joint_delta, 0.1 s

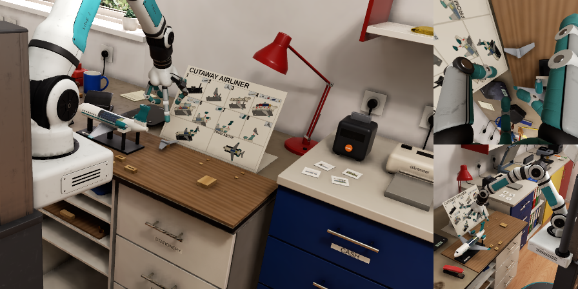R joints -18 27 102 0 29 -99, 660 193 184, 36 11 -93, -44 89 -6, 47, tips 0 -38 141, 113 -37 129, 17 23 134, -16 22 133, -110 -36 131. Torso joints 620. Base. Camera -449 -786 661, 77 51 -39, 60 -79 13

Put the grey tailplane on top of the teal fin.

R503538466499516342486t500511492i500500500m496494500r503495499l498499498 B500500500
